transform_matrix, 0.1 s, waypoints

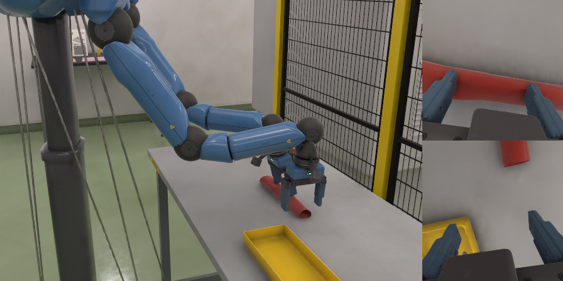R 584 -284 94, -1 9 -100, 98 18 0, 94. L 598 -54 45, 24 5 -97, 21 -98 0, 94. Base. Camera 208 -1441 687, 10 94 -32, 99 -10 -1
right matrix: -0.184 0.983 -0.014 0.584 0.978 0.185 0.094 -0.284 0.095 0.004 -0.995 0.094; gripper: 0.094
left matrix: 0.946 0.214 0.242 0.598 0.207 -0.977 0.052 -0.054 0.247 0.001 -0.969 0.045; gripper: 0.094
base: 0.000 0.000 0.000

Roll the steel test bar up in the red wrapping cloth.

right matrix: -0.180 0.983 -0.015 0.586 0.979 0.181 0.094 -0.285 0.095 0.002 -0.995 0.093
left matrix: 0.950 0.214 0.228 0.607 0.208 -0.977 0.052 -0.051 0.234 -0.002 -0.972 0.041
base: 0.000 -0.001 0.000
